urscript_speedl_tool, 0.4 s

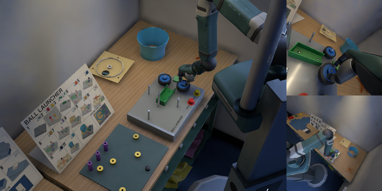R 210 1292 1274, -2 100 -1, -60 -1 80, 11, tips 15 29 125, 15 64 126, 6 45 63. Base. Camera 2249, 0 74 68, 100 0 0

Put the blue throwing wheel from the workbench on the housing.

speedl(in_tool([-0.001, 0.000, 0.024, 0.00, 0.00, 0.00]), a=5)
rq_move(255)
set_thumb([-0.004, -0.003, 0.000])
set_index([0.000, 0.000, 0.000])
set_middle([0.000, 0.000, 0.000])
set_base([0.000, 0.000, 0.000])
